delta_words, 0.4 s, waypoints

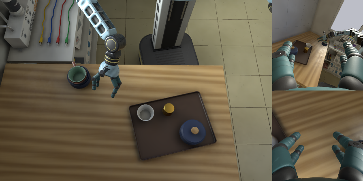R -134 916 347, -26 76 -60, -92 -1 39, 74, tips 19 -47 132, 19 43 132, -19 45 133, -19 -44 133. L 537 681 425, -96 7 -27, -28 -34 90, 112, tips 19 66 131, 19 -66 131, -19 -66 131, -19 66 131. Base. Camera 1030, 0 94 35, 100 -1 0

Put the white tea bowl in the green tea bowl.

R right 151 up 1 near 86 ccw 15 open 16t500494498i500511499m500508499r500490499 L right 0 tipaway 0 B500500500
